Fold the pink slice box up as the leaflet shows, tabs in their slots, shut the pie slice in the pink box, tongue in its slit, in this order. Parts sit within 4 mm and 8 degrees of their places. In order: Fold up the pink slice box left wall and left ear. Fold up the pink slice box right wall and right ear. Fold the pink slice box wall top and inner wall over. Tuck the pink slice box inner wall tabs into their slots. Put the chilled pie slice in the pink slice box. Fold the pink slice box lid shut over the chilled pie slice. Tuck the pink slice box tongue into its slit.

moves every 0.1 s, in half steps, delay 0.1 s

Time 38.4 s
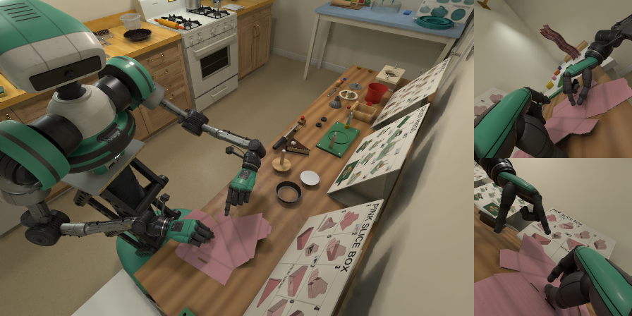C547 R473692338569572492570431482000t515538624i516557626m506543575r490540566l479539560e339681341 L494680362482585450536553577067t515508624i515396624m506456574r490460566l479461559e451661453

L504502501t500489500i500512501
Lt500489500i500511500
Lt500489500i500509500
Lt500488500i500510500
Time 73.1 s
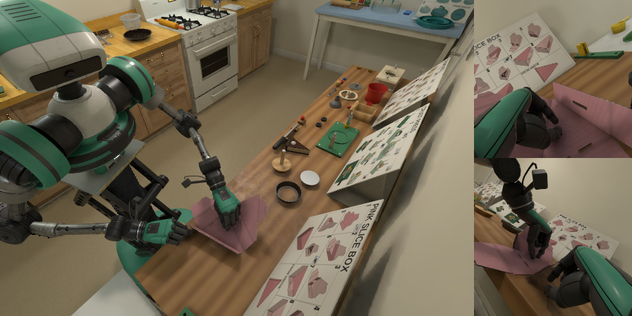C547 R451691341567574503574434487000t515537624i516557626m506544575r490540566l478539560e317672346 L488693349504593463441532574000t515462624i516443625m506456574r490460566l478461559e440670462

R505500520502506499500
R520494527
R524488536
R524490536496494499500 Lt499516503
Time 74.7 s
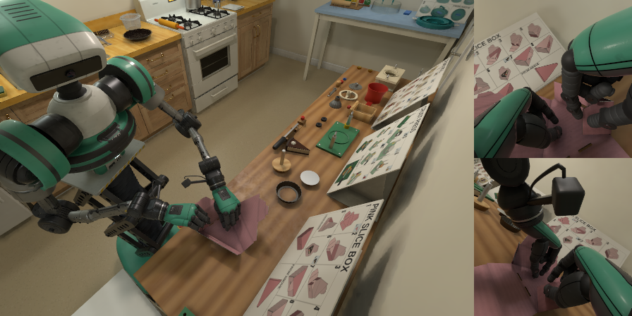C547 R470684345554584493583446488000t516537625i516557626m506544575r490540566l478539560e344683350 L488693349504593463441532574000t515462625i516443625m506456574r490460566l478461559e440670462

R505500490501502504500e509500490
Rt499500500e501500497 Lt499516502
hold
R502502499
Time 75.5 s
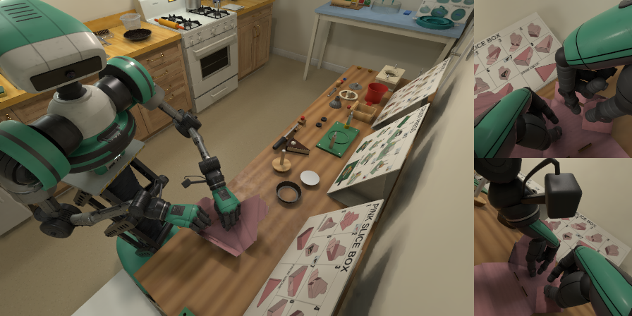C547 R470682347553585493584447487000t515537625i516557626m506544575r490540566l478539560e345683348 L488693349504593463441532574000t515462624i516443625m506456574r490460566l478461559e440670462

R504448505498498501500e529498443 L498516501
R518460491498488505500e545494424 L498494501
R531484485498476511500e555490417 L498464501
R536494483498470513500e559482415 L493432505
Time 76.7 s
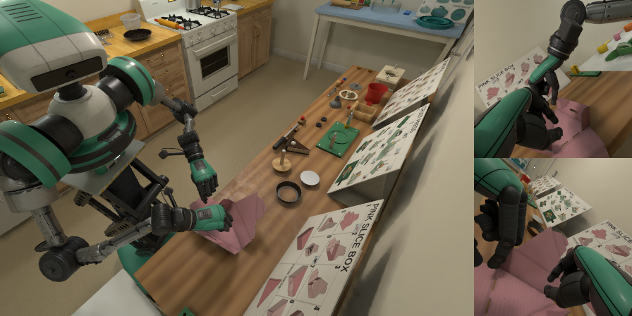C547 R488677341529595510587469538000t515537625i516557626m506544575r490540566l478539560e377670312 L466677369514588455456546577000t515464625i516443625m506456574r490460566l478461559e430667489

R532520489498472513500 L442542563493510486500
R521530493499482509500 L455558546493510486500
R506542498 L473572527493510486500
R500550500 L487554511494508489500
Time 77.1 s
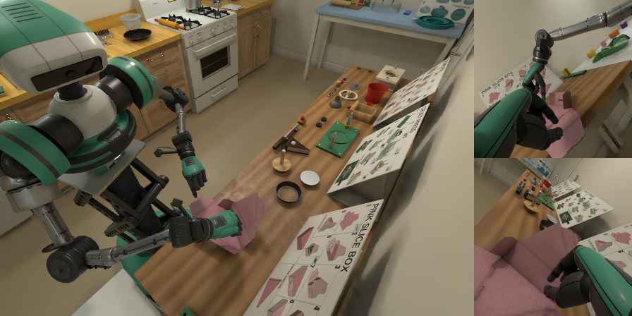C547 R492683340520597513583476550000t515537625i516557626m506544575r490540566l478539560e384667311 L457688379520584449467555577000t515464625i516443625m506456574r490460566l478461559e418662503

R500550500 L497522503
R500538500
R500528500
R498522501
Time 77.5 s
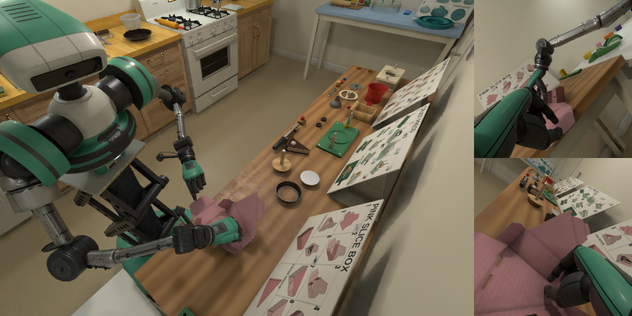C547 R492692340521597513583476550000t515537624i516557626m506544575r490540566l478539560e382668312 L456691379521582447470557577000t515464625i516443625m506456574r490460566l478461559e417662504

R498520501
R498522501 L500500500
Rt501497501
R503520501t501496501
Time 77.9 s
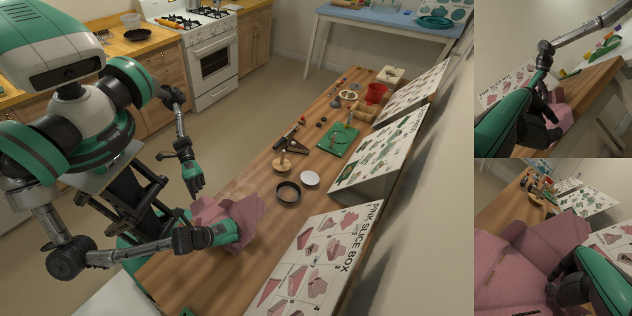C547 R491692339522597513583475550000t514540623i516557626m506544575r490540566l478539560e381669312 L456691379521582448470557577000t515464625i516443625m506456574r490460566l478461559e417662504

Rt501495502
Rt501494502
hold
Rt500493502
L506500500
Rt500492502
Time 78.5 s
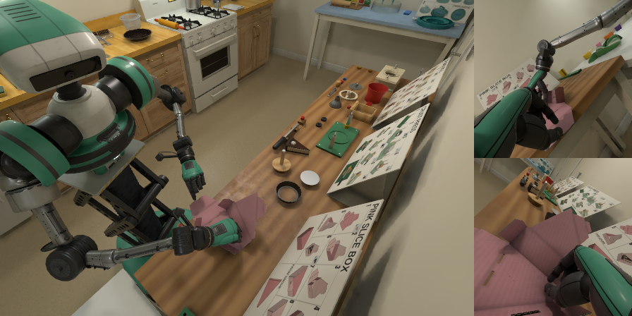C547 R492692339521597513583475550000t515539624i516557626m506544575r490540566l478539560e381669312 L456691379521582448470557577000t515464625i516443625m506456574r490460566l478461559e417662504

hold
Rt500491502
hold
L500502500t499505499i499494500
Rt501491503 L494504502t500511499i499489500
L496510499t500515500i499484500
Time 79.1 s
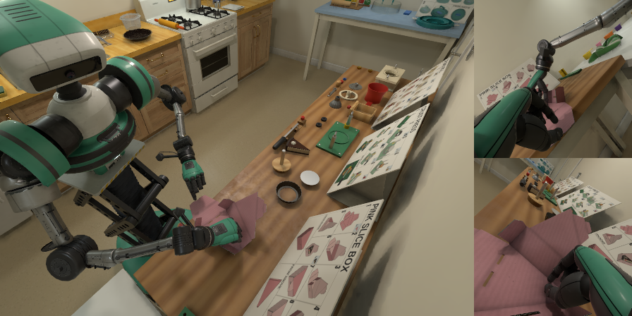C547 R492692339521597513583475550000t515538624i516557626m506544575r490540566l478539560e382669312 L456691379521582448470557577007t515469624i515438625m506456574r490460566l478461559e417662504

Rt501490503 L504524492t500514500i499486500
L514530485
Rt501489502 L524522477
L526508472i500499500
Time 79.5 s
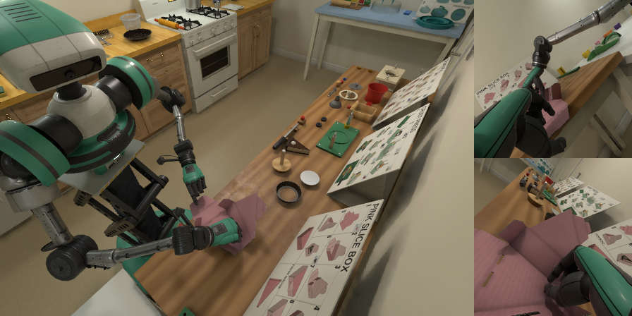C547 R492692339522597513583475550000t515538624i516557626m506544575r490540566l478539560e382669312 L458696377521582447470557577027t515482624i515424625m506456574r490460566l478461559e417664501

L526498472
Rt500489503 L524488477
L514476486
Rt500488503 L508466493500496500500
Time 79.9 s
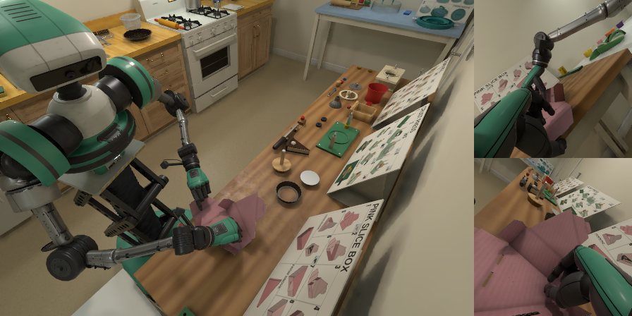C547 R492692339522597513583475550000t515538624i516557626m506544575r490540566l478539560e382669312 L462694372521583448469556577029t515483624i515424625m506456574r490460566l478461559e422666497

L507458495497492499500
L506458498496490499500e488506496
L508456499493494498500e496500501
L513454495490498497500
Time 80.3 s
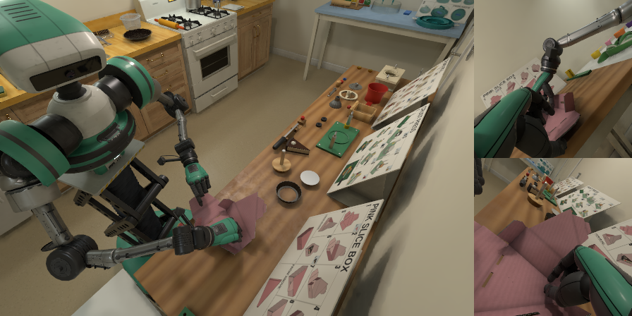C547 R492692340522597513583475550000t515538624i516557626m506544575r490540566l478539560e382668313 L463684372525581446466559573029t515483624i515424625m506456574r490460566l478461559e421667496

Rt500487502 L525452487490500495500
L534448477487500494500
Rt501487502 L542452468487500494500
L549460464487500494500t499499501
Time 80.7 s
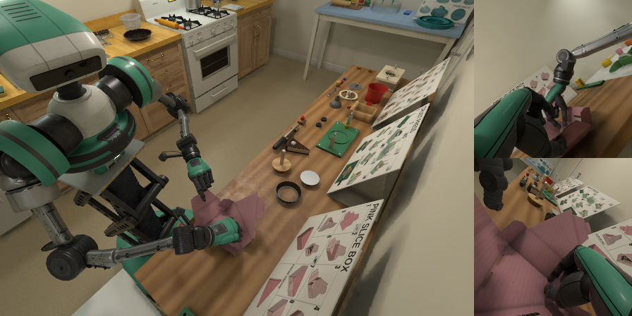C547 R492692340522597513583475550000t515537624i516557626m506544575r490540566l478539560e382668312 L469673367528575439468567568029t515483624i515424625m506456574r490460566l478461559e425667492

L552470460487500494500
Rt501487503 L549484459487500494500
L547498464487500494500t499498500
L536506475490500495500
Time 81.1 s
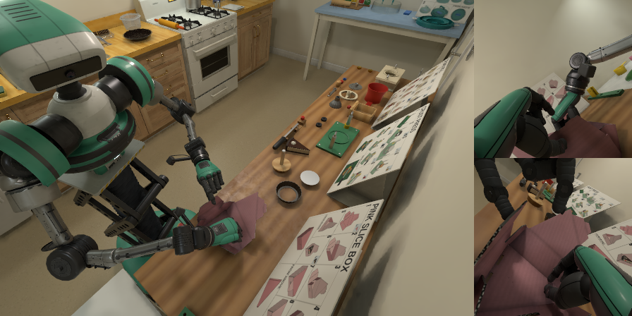C547 R492692340522597513583475550000t515537624i516557626m506544575r490540566l478539560e382668312 L479669359531567433472574561028t515483625i515424625m506456574r490460566l478461559e431669484

L517504488
L505502496497500499500t499499499
hold
hold
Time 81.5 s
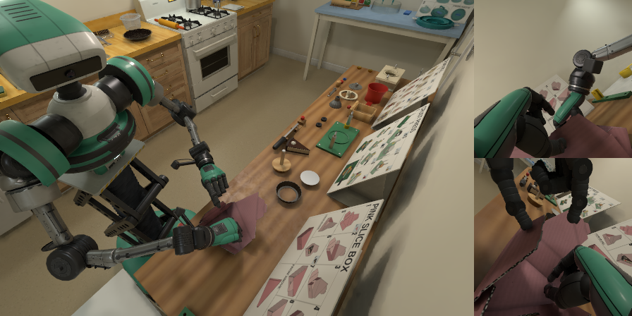C547 R492692340522597513583475550000t515537624i516557626m506544575r490540566l478539560e382668313 L481669357532565431473576559027t515482624i515424625m506456574r490460566l478461559e432670483

L481488517500494500500
L458478536500490500500t500501500
Rt500487503 L440482551500492500500
L434496558500496500500
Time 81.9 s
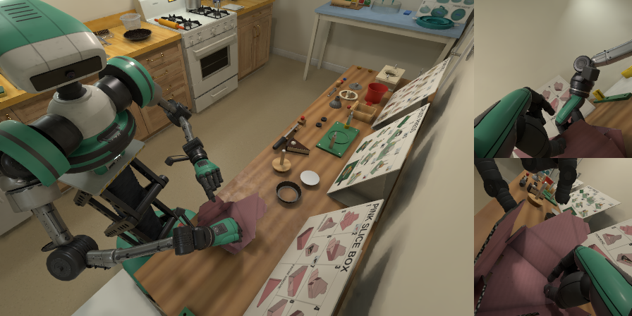C547 R492692339522597513583475550000t515537624i516557626m506544575r490540566l478539560e382668312 L473666364535565433470576558028t514482624i515424625m506456574r490460566l478461559e421672487

L432512558
R498518501 L435526555
R498494501 L443544548
R498464501 L455560540501500502500
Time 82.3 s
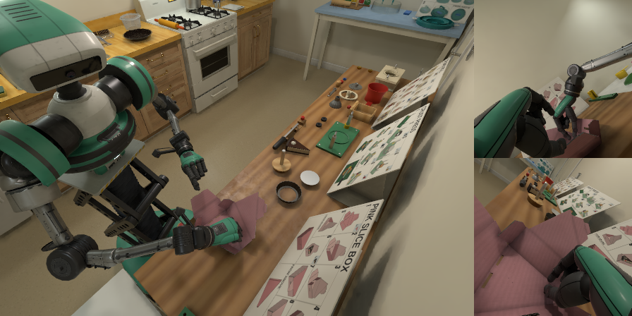C547 R492691340521597513583476550003t515533625i516557626m506544575r490540566l478539560e382668312 L459671376536565433470576558028t514483624i515424625m506456574r490460566l478461559e404669499

R502430495t500492502 L472572523501496502500
R505408490t500507499 L488574508500494500500
R506410487t500511498 L496548501500496500500
R510422486t500510497 L500518500500498500500
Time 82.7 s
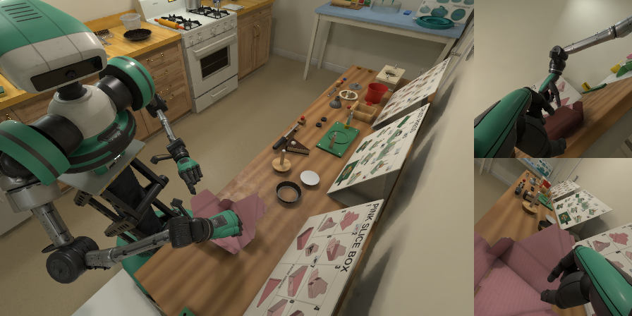C547 R493675338521597513583475550004t515532626i516557626m506544575r490540566l478539560e386664309 L456685379537565434468576557028t514483624i515424625m506456574r490460566l478461559e393669499

R507452491
hold
hold
hold
R500500500
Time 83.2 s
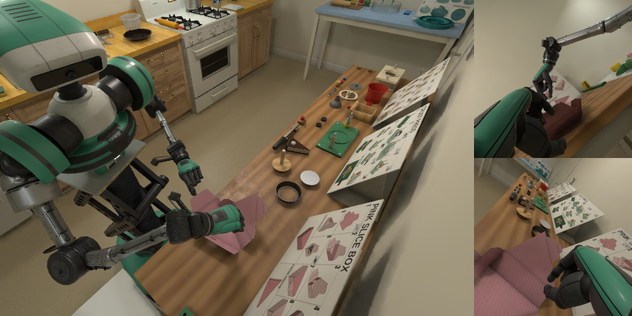C547 R493668337521597513583476550000t515537624i516557626m506544575r490540566l478539560e389661308 L456685379538565434468576556028t514483624i515424625m506456574r490460566l478461559e392670499

hold
L498500501
R499500503
L498498501
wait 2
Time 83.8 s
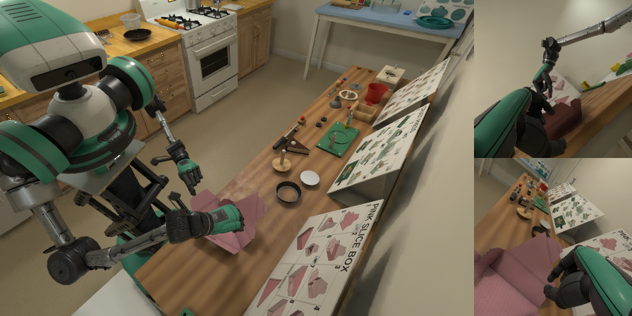C547 R493668337521597513583476550000t515537624i516557626m506544575r490540566l478539560e389661308 L455685379537565434468576556028t514483624i515424625m506456574r490460566l478461559e392669499

hold
Rt499495502i500507502m500500504r500500501
Rt499480503i499523503m499501519r500498512l501498505
Rt499464501i500534501m498522541r499507537l501500525
Rt500460497i504537497m498555543r496541552l497524545
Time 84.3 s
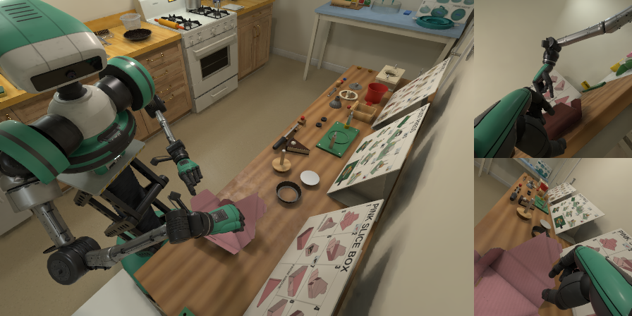C547 R493669337521597513583476550031t514517627i515580629m505547598r490538583l480536569e389661308 L455685379537565434468576557028t514483624i515424625m506456574r490460566l478461559e392669499

Rt501471496i504525496m499552527r498568538l492559537
Ri504513497m500533508r499556515l493561514
Rm500517500r501522500l497536497
R500498500r500507499l500512496
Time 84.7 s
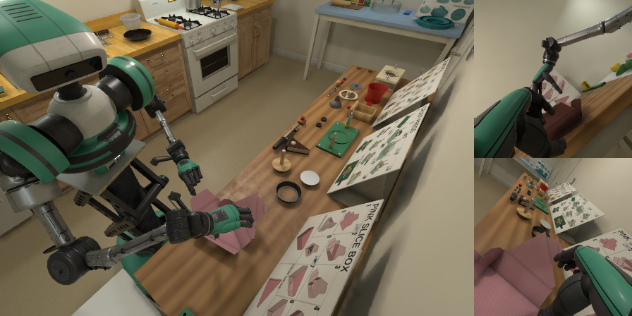C547 R493669337521597513583476550096t515488623i520605624m504601626r488603622l472599605e389661308 L455685379537565434468576557028t514483624i515424625m506456574r490460566l478461559e392669499

Ri501501500l500505497
R498500501500498500500t500502501i501497501m500497500r500498499l500499501 L499506503t500497500i500502500
R486502515498490507500t500508501i500492501m500490500r500490500l500495503 L495530510503502501500t500492500i500508500
R475502530497480516500t500511501i500488500m500488500r500489500l500490504 L492556520505504502500t500488500i500511500
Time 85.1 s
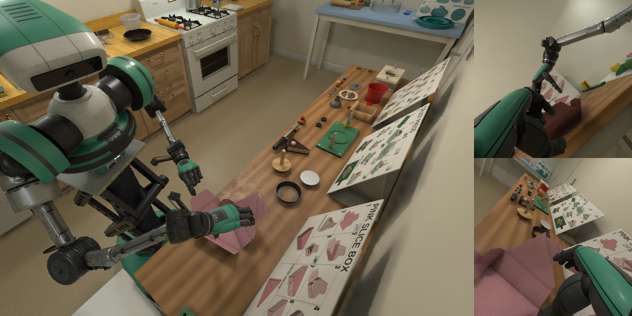C547 R492669338518597513582477552096t515490624i521600626m504601625r488600622l472599605e389661308 L455688380537566434468575557023t515479624i515426625m506456574r490460566l478461559e391669500

R470502536499476520500t500513501m500488500r500488500l500490504 L490570525505504502500t500489500i500511500
R471502538499476520500i500495498m500488500r500489500l500490502 L490572527505504502500t501490500i501511500
R471502538497476520500i500494499m500488500r500489500l500490500 L490572525506506504500t501498499i501503499
R471502538497476520500t500503498i500488500m500488500r500488500 L491566522506506504500t501488496i502513496m500500498r500500498l501500499
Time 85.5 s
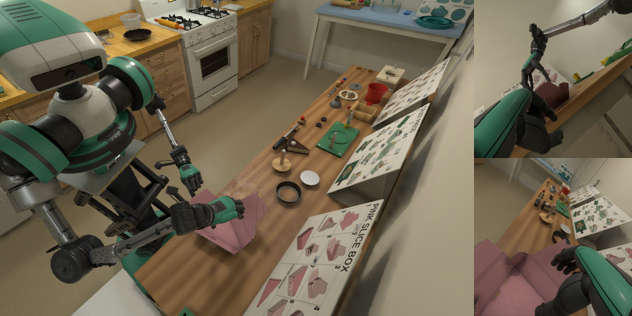C547 R485669346502599513574490567069t515504625i521589625m504585625r488585622l473582611e394659309 L453703386533569436468572561005t515467624i516439625m506456574r490460566l478461559e392666503

R471504538499476520500t500508499i500487500m500488500r500488500l499496498 L495542515t500498500i500503500m499500500r500500501l501500500
R472504534498476518500t500510500i500487500m500488500r500488500l499494499 Li499499502m500500501r500500501
R482500521498484511500t500512500i500488500m500488500r500488500l500489500 Lt499502502i499498502m500500501l500500501
R493502509t500511500i500488500m500488500r500487500l500488500 Lt500497499i500504499
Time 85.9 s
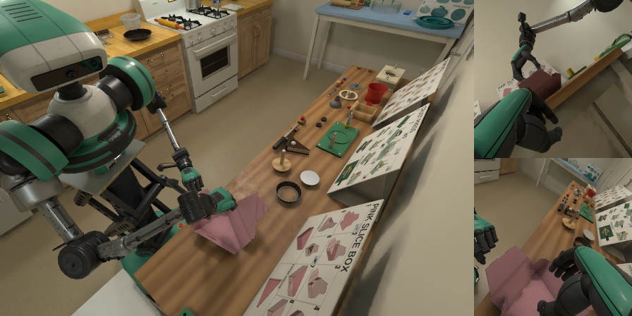C547 R479670353488599510563500578042t515514625i521572625m504570625r488569622l472573609e398657310 L452708388532570436468571563001t515465624i516441626m506456574r490460566l479461559e392666503

R496516506t500511500i500488500m500492500r500494500l500489500 Lt502483494i503518493m500500497r500500497l500500498
R493530509t500511500i500495500m500495500r500495500l500495500 Lt500497499i500503499m500500499r500500499l500500499
R489538510t500511500i500495500m500497500l500497500 Lt501493498i501506498m500500498r500500498l500500498
R490538512t500503499 Lt502485495i503514494m500500497r500500497l500500497
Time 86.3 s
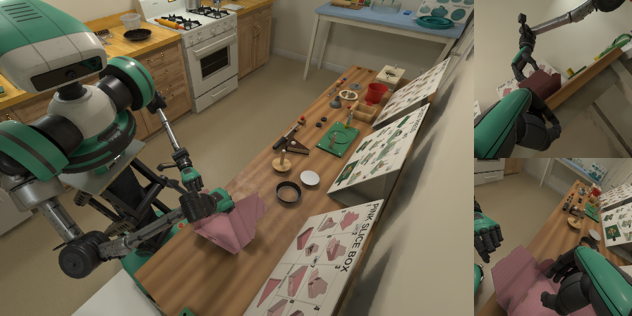C547 R478676355488599510563500578019t515528625i521562625m504561626r488561622l472563609e396659311 L452708388532570436468571563000t515460623i517448624m506456573r490460565l479461558e392666503

R490538512t501512496i500490497m500495498 Lt502486495i503514494l501500497
R490538512t499504500i500499500m500499500 Lt499505502i497494502m500500503r500500502l500500502
R491534510t500507499i500498499m500498499 Li495494502r500499503
R491528510t501514496i500494498m500496499 Lr500499503
